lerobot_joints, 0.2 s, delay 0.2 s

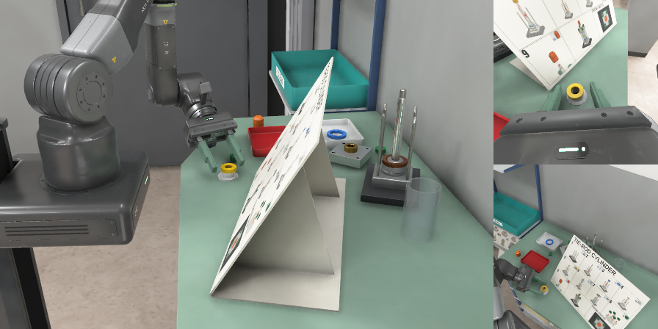R joints -58 58 126 -60 58 4, 344 84 33, 39 -78 -49, -89 -45 0, 54. Torso joints 502. Base. Camera 373 -956 531, 1 90 -44, 100 -2 -2
{"j1.pos": -58.1, "j2.pos": 57.9, "j3.pos": 125.8, "j4.pos": -60.3, "j5.pos": 58.4, "j6.pos": 3.6, "grip.pos": 49, "t1.pos": 502.2, "forward.pos": 0.0, "left.pos": 0.0, "turn_left.pos": 0.0}

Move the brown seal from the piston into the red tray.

{"j1.pos": -56.5, "j2.pos": 52.4, "j3.pos": 119.4, "j4.pos": -56.3, "j5.pos": 64.7, "j6.pos": -8.0, "grip.pos": 49, "t1.pos": 502.1, "forward.pos": 0.1, "left.pos": 0.1, "turn_left.pos": 0.0}
